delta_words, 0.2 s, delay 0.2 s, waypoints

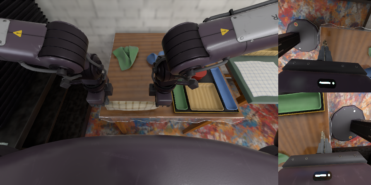R 80 423 199, 0 100 0, -1 0 -100, 2. L -140 424 201, 0 100 -1, 1 1 100, 2. Base. Head 0 60. Camera 1249, 0 87 50, 100 0 0

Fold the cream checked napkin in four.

R down 2 away 2 tipaway 0 open 1 L down 2 away 2 tipaway 0 open 1 B500500500 E503499
